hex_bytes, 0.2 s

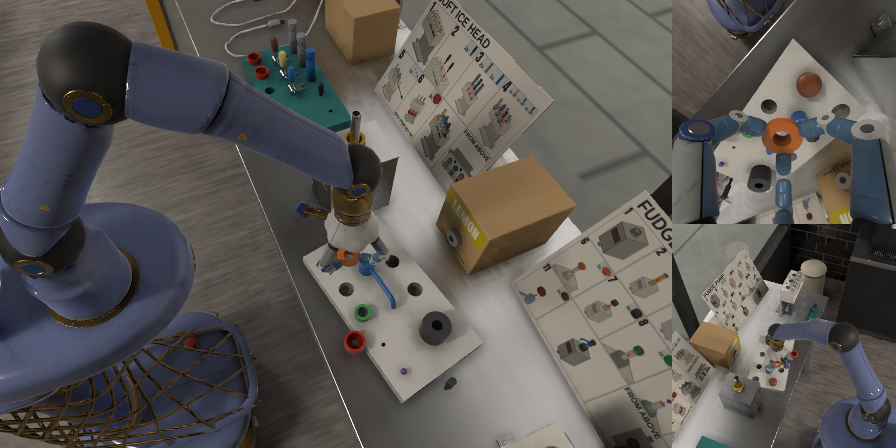R 37 731 394, 1 100 1, 74 -1 67, 37, tips 0 -29 132, 23 12 131, -22 12 132. Camera 847, 1 84 54, 100 -1 0

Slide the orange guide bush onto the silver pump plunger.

8C98DF61F8147FA71ED77800800800800800800800800800
